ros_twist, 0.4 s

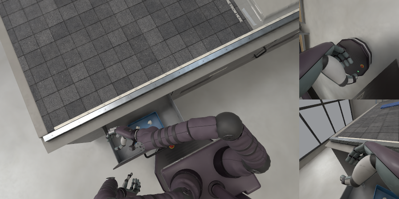R 431 384 322, -21 74 -65, 96 26 -1, 45, tips 16 12 139, 21 72 140, 4 71 140, -13 72 136, -27 75 121. L 199 402 110, 43 -55 -71, 83 -8 56, 34, tips 15 -17 139, 21 -67 141, 4 -67 141, -12 -67 136, -27 -70 121. Camera 378 190 1374, 17 -8 -98, -45 -89 0

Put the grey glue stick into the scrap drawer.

right_twist: {linear: {x: 0.000, y: 0.001, z: 0.002}, angular: {x: 0.00, y: 0.00, z: 0.00}}
right_gripper: {position: 0.045}
right_thumb: {thumb_x: 0.000, thumb_y: 0.000, thumb_z: 0.000}
right_index: {index_x: 0.000, index_y: 0.000, index_z: 0.000}
right_middle: {middle_x: 0.000, middle_y: 0.000, middle_z: 0.000}
right_ring: {ring_x: 0.000, ring_y: 0.000, ring_z: 0.000}
right_little: {little_x: 0.000, little_y: 0.000, little_z: 0.000}
left_twist: {linear: {x: 0.000, y: 0.000, z: 0.000}, angular: {x: 0.00, y: 0.00, z: 0.00}}
left_gripper: {position: 0.034}
left_thumb: {thumb_x: 0.000, thumb_y: 0.000, thumb_z: 0.000}
left_index: {index_x: 0.000, index_y: 0.000, index_z: 0.000}
left_middle: {middle_x: 0.000, middle_y: 0.000, middle_z: 0.000}
left_ring: {ring_x: 0.000, ring_y: 0.000, ring_z: 0.000}
left_little: {little_x: 0.000, little_y: 0.000, little_z: 0.000}
